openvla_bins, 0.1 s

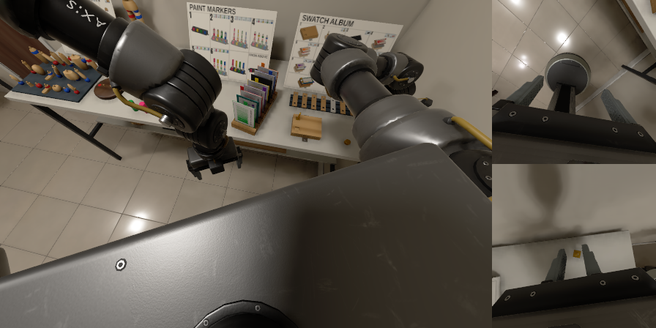R 602 -153 694, 53 41 74, -11 90 -42, 30. L -80 17 489, 0 43 90, 95 -28 13, 110. Base. Head -18 65. Camera 1430, 0 -43 -90

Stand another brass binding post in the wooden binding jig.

128 131 134 128 128 128 71 128 128 128 128 128 128 255 128 128 128 128 128
